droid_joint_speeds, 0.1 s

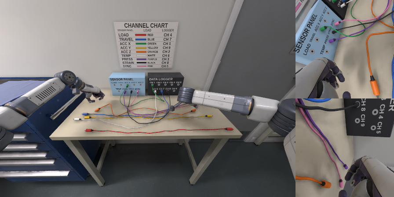R joints 96 41 -101 98 37 -93 39, 643 -307 45, 4 -74 -67, 100 5 0, 11, tips 18 28 106, 17 66 108, 6 43 74, -10 40 66, -22 39 60. L joints 83 51 -70 67 96 -67 -41, 685 344 46, 12 10 -99, -63 78 0, 12, tips 17 -28 107, 17 -66 108, 6 -43 74, -10 -40 66, -21 -39 60. Torso joints 551. Base. Head 0 34. Camera 139 0 432, 83 0 -56, 0 -100 0

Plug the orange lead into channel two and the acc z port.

[-0.01, -0.01, 0.00, -0.03, 0.00, 0.02, -0.01, 0.88, 0.000, 0.000, 0.000, 0.000, 0.000, 0.000, 0.000, 0.000, 0.000, 0.000, 0.000, 0.000, 0.000, 0.000, 0.000, 0.02, 0.19, -0.12, 0.54, -0.49, 0.25, 0.92, 0.88, 0.000, 0.000, 0.000, 0.000, 0.000, 0.000, 0.000, 0.000, 0.000, 0.000, 0.000, 0.000, 0.000, 0.000, 0.000, -0.001, 0.000, 0.000, 0.00, 0.00, 0.00]
